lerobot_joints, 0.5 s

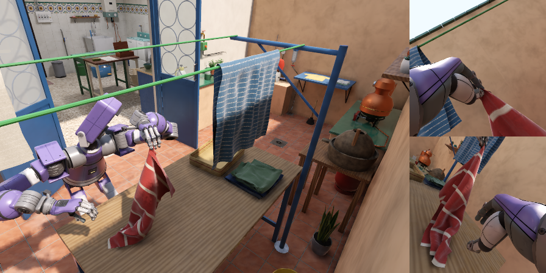R joints 106 78 -52 117 112 -40 -18, 525 -188 199, 35 41 -84, 54 65 54, 50, tips 15 14 125, 21 80 125, 4 79 125, -12 80 122. L joints 142 44 -57 112 45 -73 54, 589 104 448, 77 -18 -61, -59 14 -79, 0, tips 19 -47 122, 23 -57 126, 6 -50 124, -12 -48 121. Torso joints 261. Base. Camera 1333 -347 995, -60 62 -50, 70 71 4
{"right_j1.pos": 105.9, "right_j2.pos": 78.3, "right_j3.pos": -51.7, "right_j4.pos": 117.5, "right_j5.pos": 111.9, "right_j6.pos": -40.0, "right_j7.pos": -17.6, "right_grip.pos": 52, "right_thumb_x.pos": 14.9, "right_thumb_y.pos": 14.1, "right_thumb_z.pos": 124.6, "right_index_x.pos": 21.2, "right_index_y.pos": 79.7, "right_index_z.pos": 125.2, "right_middle_x.pos": 3.9, "right_middle_y.pos": 79.0, "right_middle_z.pos": 124.9, "right_ring_x.pos": -12.3, "right_ring_y.pos": 80.0, "right_ring_z.pos": 121.5, "left_j1.pos": 142.1, "left_j2.pos": 43.9, "left_j3.pos": -56.7, "left_j4.pos": 112.2, "left_j5.pos": 44.8, "left_j6.pos": -73.0, "left_j7.pos": 53.5, "left_grip.pos": 0, "left_thumb_x.pos": 18.6, "left_thumb_y.pos": -46.7, "left_thumb_z.pos": 121.8, "left_index_x.pos": 23.1, "left_index_y.pos": -57.0, "left_index_z.pos": 125.8, "left_middle_x.pos": 5.8, "left_middle_y.pos": -49.9, "left_middle_z.pos": 124.0, "left_ring_x.pos": -12.5, "left_ring_y.pos": -48.3, "left_ring_z.pos": 121.4, "t1.pos": 261.3, "forward.pos": 0.0, "left.pos": 0.0, "turn_left.pos": 0.0}

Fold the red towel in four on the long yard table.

{"right_j1.pos": 103.3, "right_j2.pos": 77.2, "right_j3.pos": -49.5, "right_j4.pos": 114.6, "right_j5.pos": 121.9, "right_j6.pos": -41.6, "right_j7.pos": -29.2, "right_grip.pos": 52, "right_thumb_x.pos": 14.8, "right_thumb_y.pos": 14.2, "right_thumb_z.pos": 124.6, "right_index_x.pos": 21.2, "right_index_y.pos": 79.7, "right_index_z.pos": 125.1, "right_middle_x.pos": 3.9, "right_middle_y.pos": 78.6, "right_middle_z.pos": 125.7, "right_ring_x.pos": -12.3, "right_ring_y.pos": 80.1, "right_ring_z.pos": 121.5, "left_j1.pos": 145.5, "left_j2.pos": 44.8, "left_j3.pos": -52.4, "left_j4.pos": 108.6, "left_j5.pos": 48.3, "left_j6.pos": -65.3, "left_j7.pos": 49.2, "left_grip.pos": 0, "left_thumb_x.pos": 20.6, "left_thumb_y.pos": -77.8, "left_thumb_z.pos": 102.6, "left_index_x.pos": 19.2, "left_index_y.pos": -32.3, "left_index_z.pos": 113.7, "left_middle_x.pos": 5.2, "left_middle_y.pos": -41.9, "left_middle_z.pos": 119.2, "left_ring_x.pos": -12.5, "left_ring_y.pos": -48.2, "left_ring_z.pos": 121.4, "t1.pos": 261.7, "forward.pos": 0.1, "left.pos": 0.1, "turn_left.pos": 0.0}
